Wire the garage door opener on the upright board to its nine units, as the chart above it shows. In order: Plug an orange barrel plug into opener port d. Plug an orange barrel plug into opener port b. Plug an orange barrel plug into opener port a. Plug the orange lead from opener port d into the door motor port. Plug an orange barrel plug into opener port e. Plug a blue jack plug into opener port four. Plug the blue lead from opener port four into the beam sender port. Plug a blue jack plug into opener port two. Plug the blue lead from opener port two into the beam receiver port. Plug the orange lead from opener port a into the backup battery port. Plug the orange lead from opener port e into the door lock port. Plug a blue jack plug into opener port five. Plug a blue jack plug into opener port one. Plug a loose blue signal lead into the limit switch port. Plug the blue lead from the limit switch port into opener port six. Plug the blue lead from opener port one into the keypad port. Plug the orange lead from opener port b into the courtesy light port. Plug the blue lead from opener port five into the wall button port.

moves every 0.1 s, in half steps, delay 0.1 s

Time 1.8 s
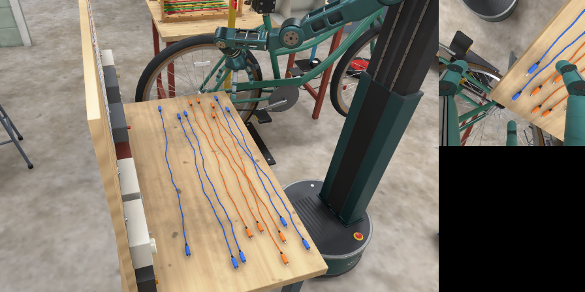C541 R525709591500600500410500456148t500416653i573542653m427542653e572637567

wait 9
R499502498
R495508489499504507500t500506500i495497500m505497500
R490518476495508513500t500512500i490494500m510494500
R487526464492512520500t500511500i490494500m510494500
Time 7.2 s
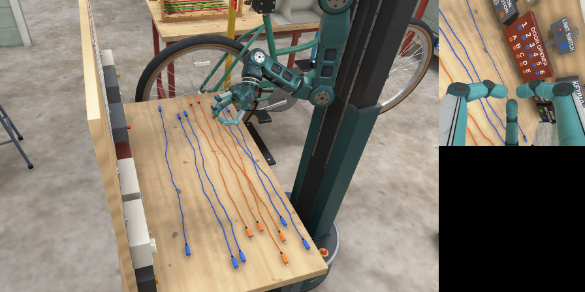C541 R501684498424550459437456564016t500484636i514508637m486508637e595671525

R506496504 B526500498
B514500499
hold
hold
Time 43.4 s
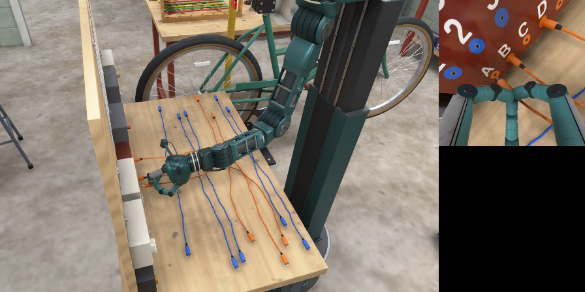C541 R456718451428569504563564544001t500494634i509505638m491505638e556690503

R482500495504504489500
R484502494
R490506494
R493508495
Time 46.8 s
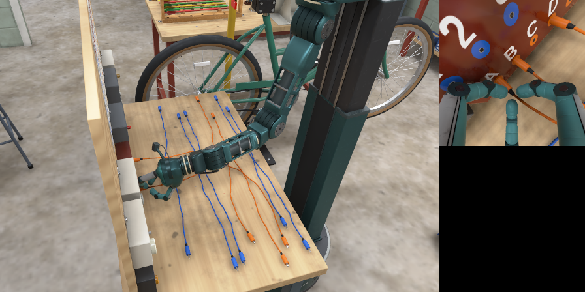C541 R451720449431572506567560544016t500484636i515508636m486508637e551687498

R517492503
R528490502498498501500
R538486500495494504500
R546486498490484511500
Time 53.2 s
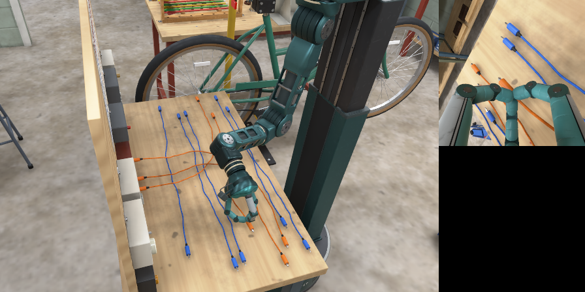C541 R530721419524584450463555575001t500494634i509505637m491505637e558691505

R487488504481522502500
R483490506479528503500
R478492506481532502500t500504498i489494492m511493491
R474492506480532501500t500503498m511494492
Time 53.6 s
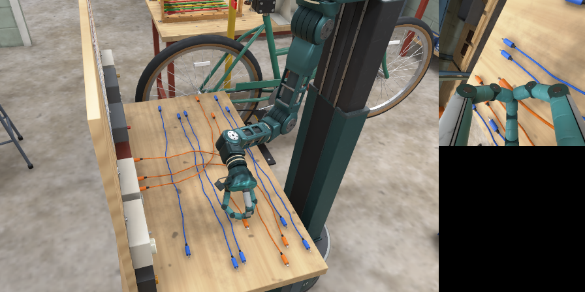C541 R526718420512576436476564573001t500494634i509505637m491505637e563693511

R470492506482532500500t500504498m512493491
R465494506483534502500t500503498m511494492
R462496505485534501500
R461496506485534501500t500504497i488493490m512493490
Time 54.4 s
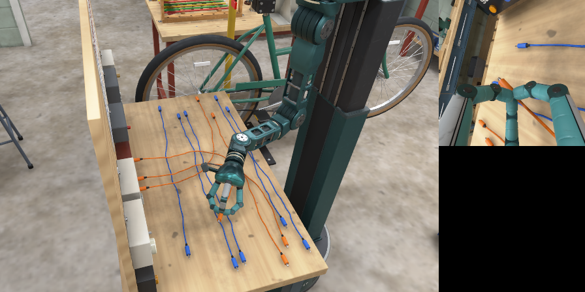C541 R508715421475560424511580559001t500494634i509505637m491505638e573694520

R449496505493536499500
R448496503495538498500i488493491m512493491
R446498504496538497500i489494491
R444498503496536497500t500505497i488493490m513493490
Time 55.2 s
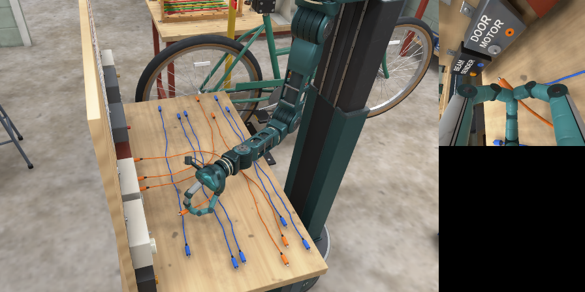C541 R483715423440558445543581539001t500494634i509505638m492505638e568694514

R448500498506534488500t500506496i486492489m514492488
R450502498507534488500t500507495i485491487m515491487
R452502497509534487500
R456502497508530485500
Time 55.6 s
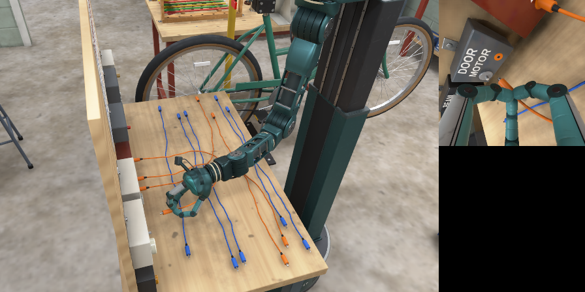C541 R472715423434566464559575529001t500494634i509505638m491505638e561691503

R464504495507524488500
R473504495506516490500
R486500498505508496500t500505496i487492489m514492489
Rt500504498i489494491m512493491
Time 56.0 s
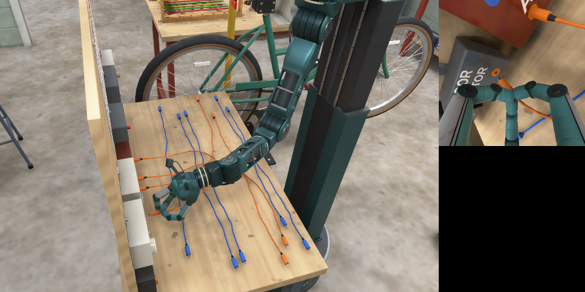C541 R464716422435573478570568523001t500494634i509505638m491505638e554687493

hold
R500500500500500500500
hold
Rt500504497
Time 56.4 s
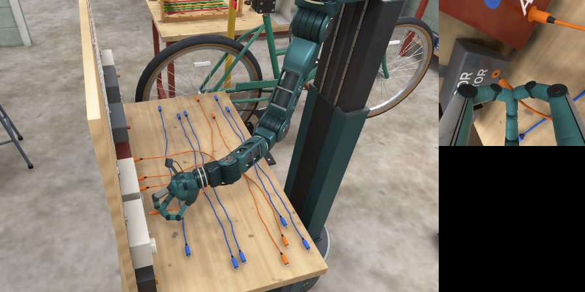C541 R464716423435573479570568523001t500494635i509505638m491505638e553686492

hold
R490498498501500497500
R483498497
R485500496501500497500
R490506494
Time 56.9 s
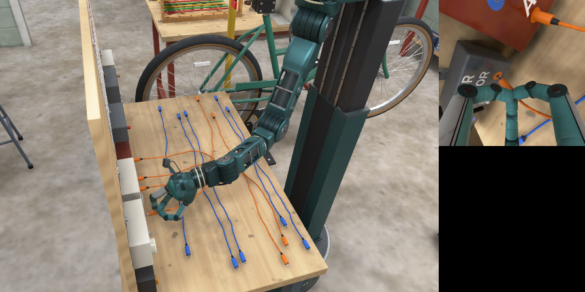C541 R462716422436574480570567523001t500494634i509505638m491505638e552685491

R494508492
R497508493
R493502495
R489500496
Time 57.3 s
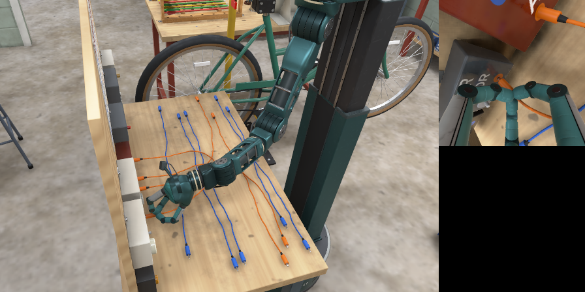C541 R461718421437575480571566523001t500494634i509505638m491505638e550684489

R485498496i488493490m513493490
R482498495t500505496i487492489m514492488
R477500493t500506496i485492488m515491487
R472500493m516491487
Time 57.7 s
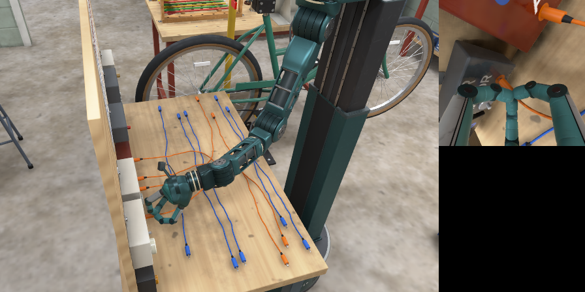C541 R460718420437575480571566523001t500494634i509505638m491505638e549683488

R475498494
R482498495t500506496i485491488
R489500496
R497500499
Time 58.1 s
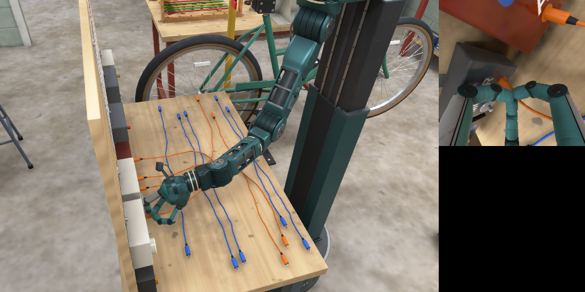C541 R459718420437575480571566524001t500495634i509505637m491505638e548682487

R503500501
R508500503
R508500503
Rt500506496i486492488m515492488
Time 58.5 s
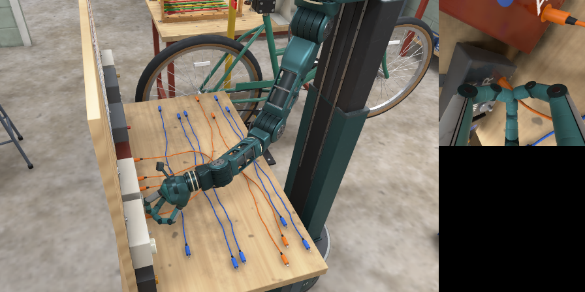C541 R459718420437575480571566523001t500494634i509505638m492505638e549683488

Rt500507495i485491487m516491486
R505500502
hold
Rt500507495m516491487
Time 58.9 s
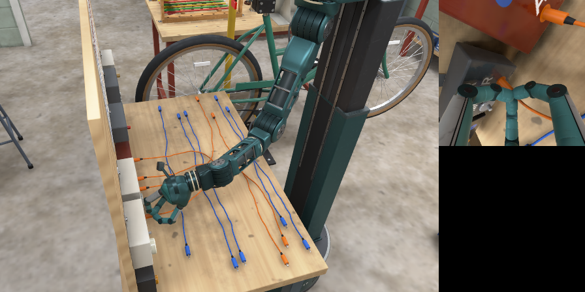C541 R459718420437575480571566523000t500494635i509505638m492505638e549683488

Rt500503497i490494490m511494490
Rt500495500i498499495m502499495
Rt500490502i505503498m495503498
Ri506503499m494504499
Rm494504500
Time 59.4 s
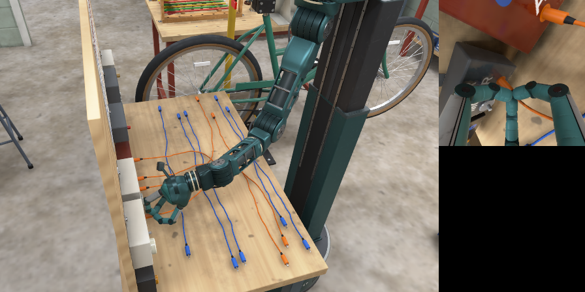C541 R459718420437575480571566523005t500489635i510506636m491505636e549683488

Rm497502500
Rt500499500
hold
hold
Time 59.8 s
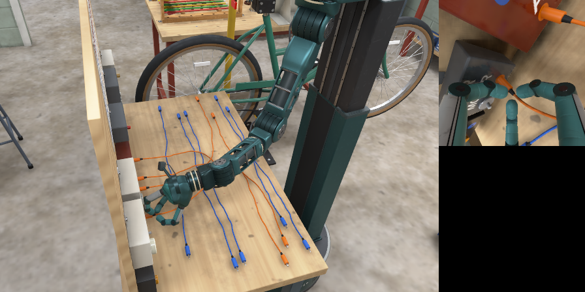C541 R460718420437575480571566523016t500484637i514508636m485508636e549683488

R503498501
R508494503
R517492503
R528490502498498501500
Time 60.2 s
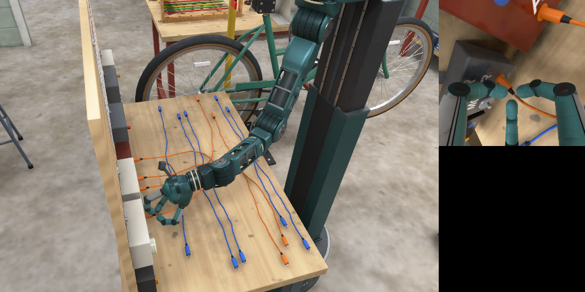C541 R461717421437575480571566523016t500484636i515508636m485508636e550684489

R539488503495496504500
R555488503493488512500
R567488501487478520500
R574492502485472520500
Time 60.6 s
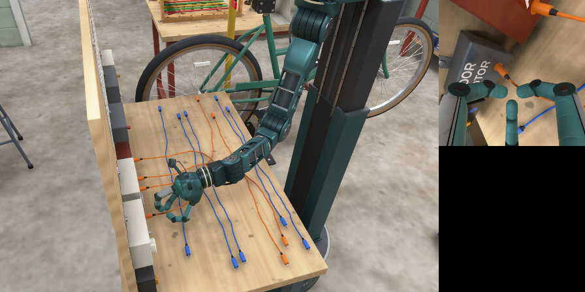C541 R469715421435571474567570524016t500484636i515508636m485508636e556688494

R578494500488470517500
R579496498491468513500
R581496492493466512500
R582498491494464510500
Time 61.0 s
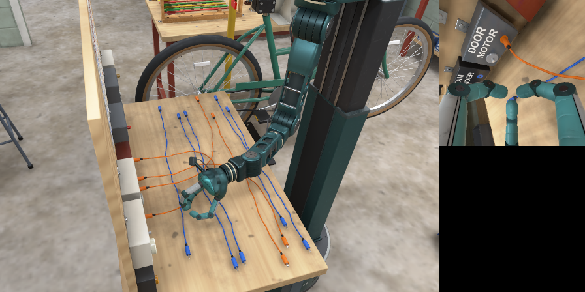C541 R486713421434559454551580531017t500484636i515508636m485508636e567693509

R583500493495462509500
R583500493498462505500
R581500492501466502500
R559500494503474501500
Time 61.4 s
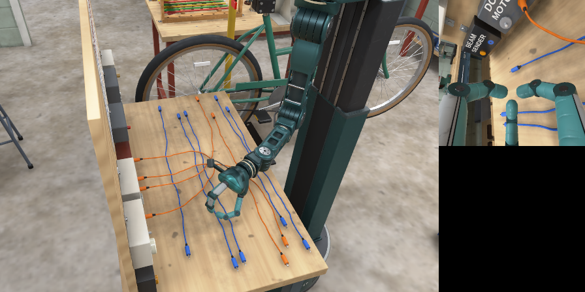C541 R505712419446554435536584540017t500484636i515508636m485508636e575694521

R538500495503482501500
R529502495502486499500
R528502493502486499500
R527500496502486499500
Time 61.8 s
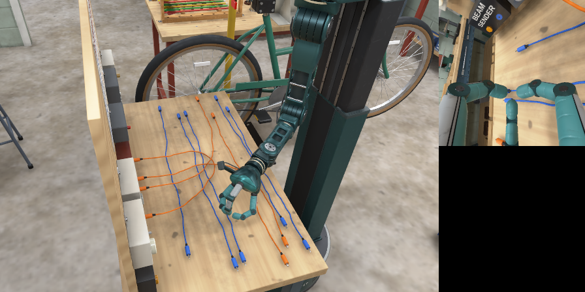C541 R516713417457555429529584547017t500484636i515508636m485508636e577694525

R531500496502486499500
R546502493506482499500
R556504491510476497500e504500509
R564504489512472497500
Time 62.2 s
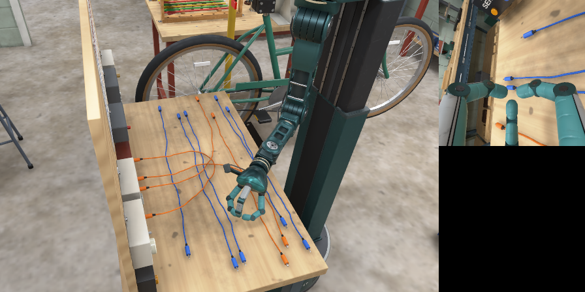C541 R524713416465557425523582552017t500484636i515508636m485508636e578693527

R576510488517468494500
R579508484520470495500
R577512481522470496500
R573516480526472494500
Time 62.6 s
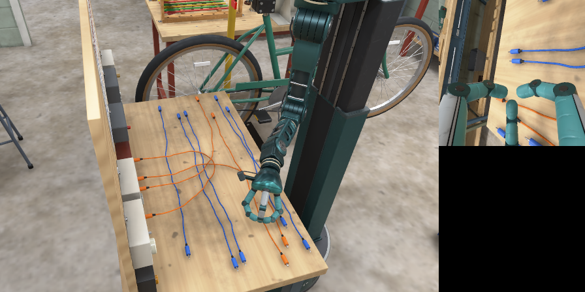C541 R540715414483566427512575565017t500484636i515508636m485508636e578694528

R566520479528478493500
R550526480526486494500
R532526483522492496500
R516520488514496498500
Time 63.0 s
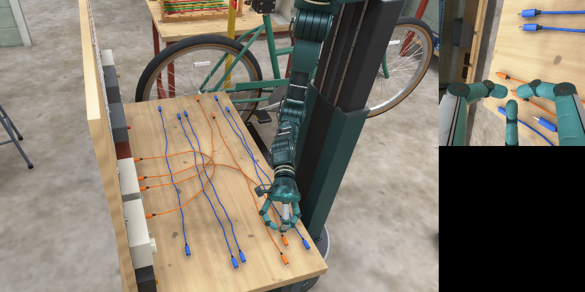C541 R554721410497580440503560580017t500484636i515508636m485508636e575694521

hold
hold
hold
R498508481
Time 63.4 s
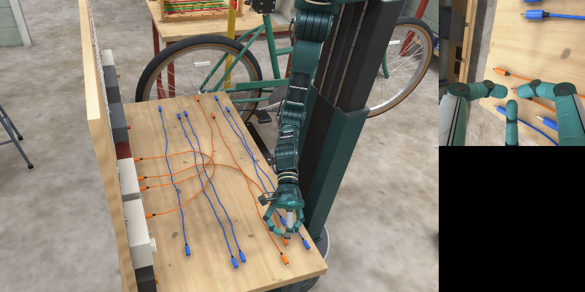C541 R556723408498584445502555584017t500484636i515508636m485508636e574694518

R492516461
R492518455
R492522461502498499500
R494522474
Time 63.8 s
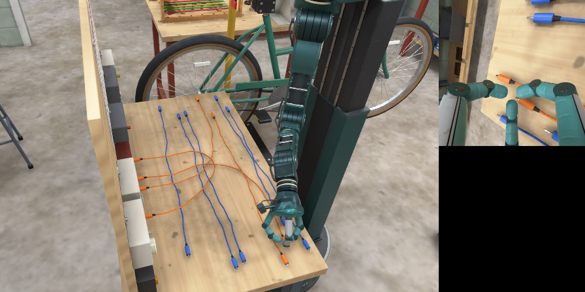C541 R555726402499584445502555584017t500484636i515508636m485508636e573694512

R497520484
R498516492
R500514496t500503500i498499500m502499500
R499510498t500505500i496497500m504498500
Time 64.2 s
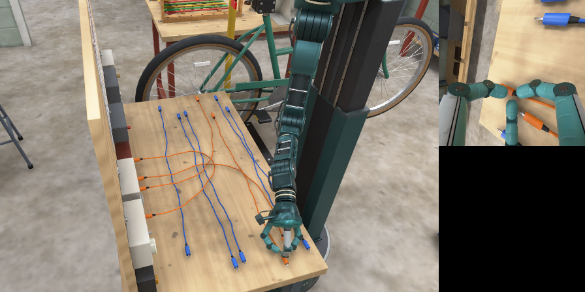C541 R555731398499584446502554584017t500484636i515508636m485508636e571693508

R500506500t500505500
R500504500t500505500i496497500m504498500
R500504500t500499500i495497500m500500501
R501506502t500501499i497498498m503499498
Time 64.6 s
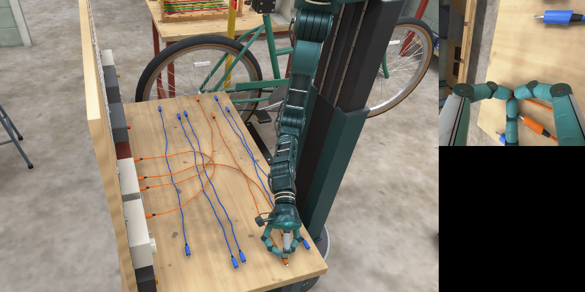C541 R555732397499584446502554584008t500489636i511506637m488507637e571693507

Rt500502498i496497495m505497496
Ri497498496
R500504500
R498498501m503498498
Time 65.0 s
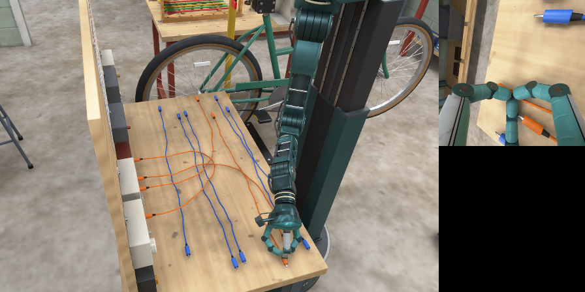C541 R555732397499584446502554584006t500489635i510506637m489506635e571693508

R499492503t500501501i496498496
R500482504i495497495m504497497
R502474508t500501500i494497495m505497497
R500466513t500502498
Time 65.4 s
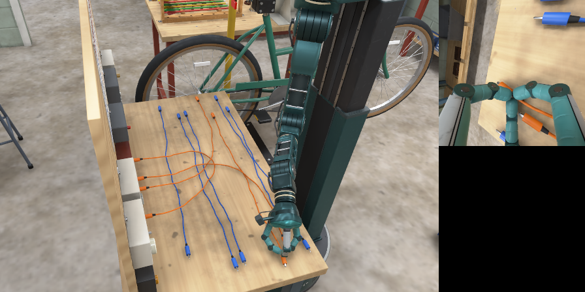C541 R555730398499584446502554584005t500490635i510506636m489506635e571693508

R501462515t500504498i494497496m506496496
R500466513t500502499i495497497m505497497
R500476509m506497497
R500488504t500503499i493496496m507496496
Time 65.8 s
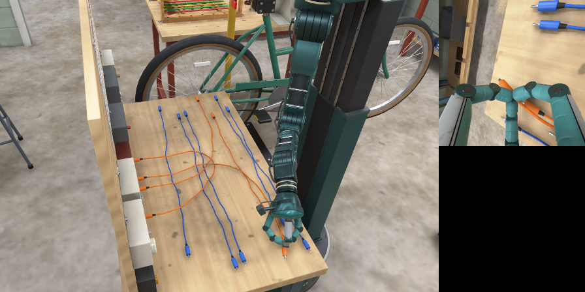C541 R555723401499584446502554584002t500493634i509505635m490506635e572694510

Rt500504498i492495494m509495494
Ri491495494
hold
R498498501
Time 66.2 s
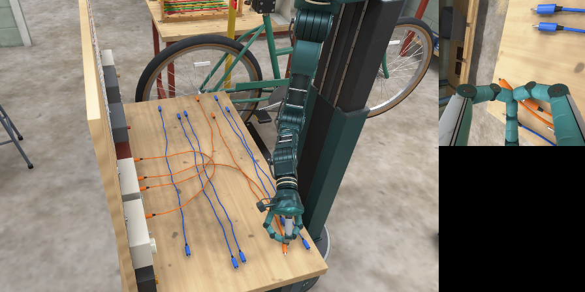C541 R555721401499584446502554584001t500494634i509505636m490505636e572694510

R493484508496502500500t500504498m509495493
R485468519491506500500
R465462539488512497500
R446464559485518496500
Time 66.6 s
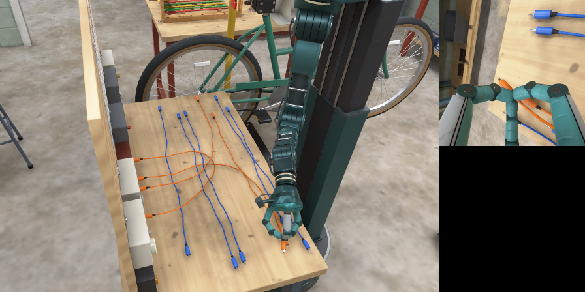C541 R553718403498582443503557582001t500494634i509505636m490506636e572694513

R436472571485522496500i490494492m510494492
R432480575488526497500t500505496i489493491m511493491
R429488574492528497500t500506496i487493490m513493490
R429492574494528496500
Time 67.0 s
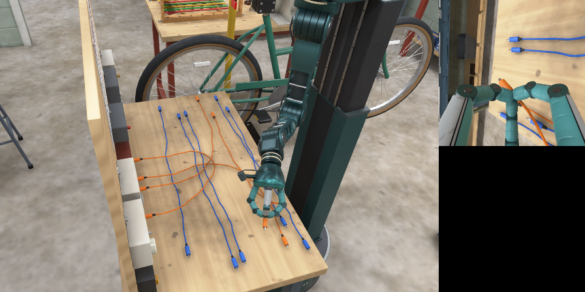C541 R539711417491576436518565574001t500494634i509505636m490505636e577694525

R429494574494530496500
R429496574494532496500m513492489
R427498573494532496500t500507495i486492489
R427500573494534496500
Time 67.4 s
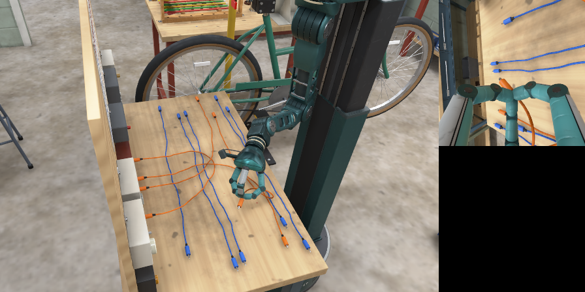C541 R523709434479573435536568564001t500494634i509505636m491505636e584693531

R427502573495534498500
R427504573495534498500
R426504571495532498500
R425506570495532498500
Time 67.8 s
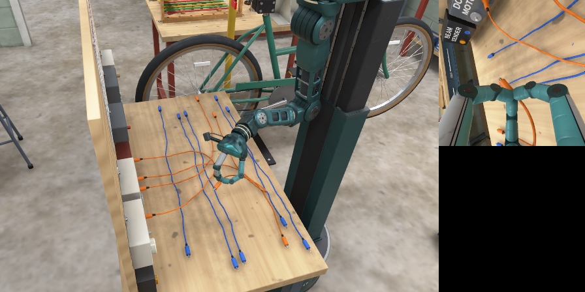C541 R507709450465570438552569550001t500494634i509505637m491505637e589693531

R423506570495532498500
R423508570495532498500
R422508569495530498500
R424508568494528501500
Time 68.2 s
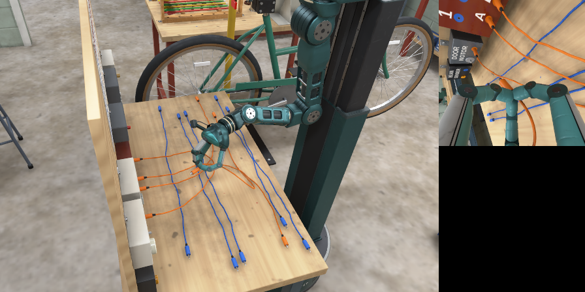C541 R489710465453568444563570532001t500494634i509505637m491505637e589693527

R421510567494528501500
R420512565495526498500
R420512563495524498500
R417514562493522499500
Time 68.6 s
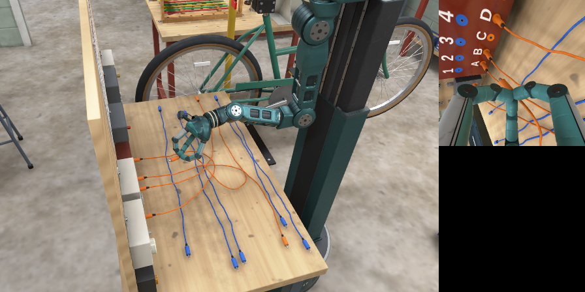C541 R472712480443566451569571515001t500494634i509505637m491505637e581694522

R417516558492520497500
R418516551494518496500
R425516538494514496500
R437514526496510495500
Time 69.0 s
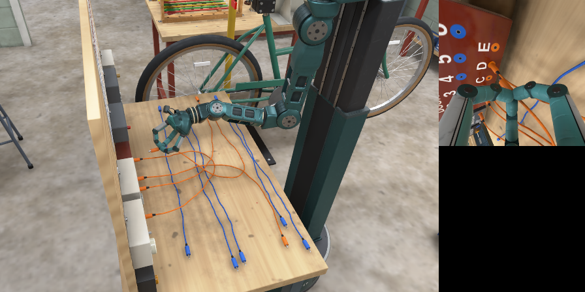C541 R453715492438565456572570501001t500494634i509505637m491505637e568694521

R455512513
R470510503499502498500
R485506501t500505497i488493491m512493491
Rt500504497i490494492m510494492
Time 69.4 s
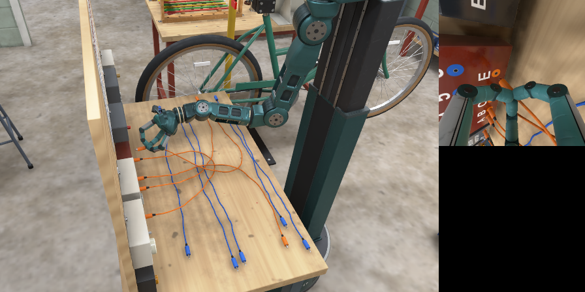C541 R442718495437565457573568496001t500494634i509505637m491505637e557693521

hold
Rm510494492
R499498498
R492498497500498500500
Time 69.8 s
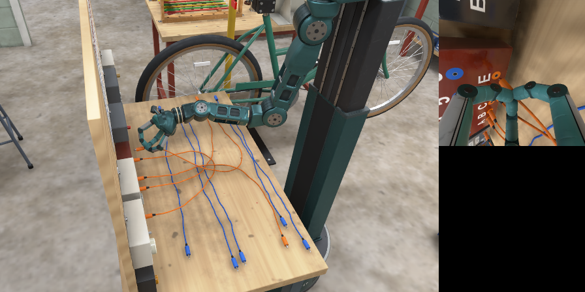C541 R442719496437565457573568495001t500494634i509505637m491505637e557692521

R484498494500494500500
R486500494
R492504493
R496506491
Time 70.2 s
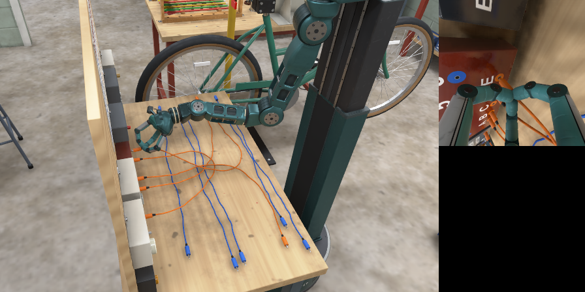C541 R439719494439565456574568497001t500494634i509505637m491505637e554692521

R496504491
R494502492
R488500494t500505497i489494492m511494492
R485500496t500506497i488493491m512493491
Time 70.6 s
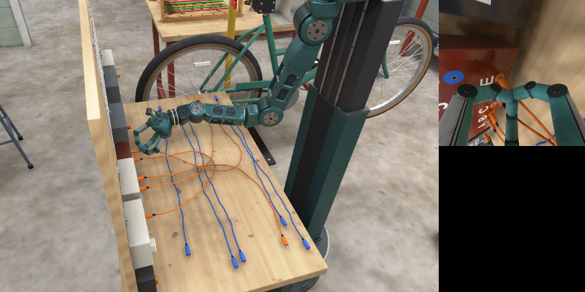C541 R438719493438565456574568497001t500494634i509505637m491505637e553691520

R482500495t500507496i487492489m513492489
R476500492i486492489m514492489
R471498490
R474498492
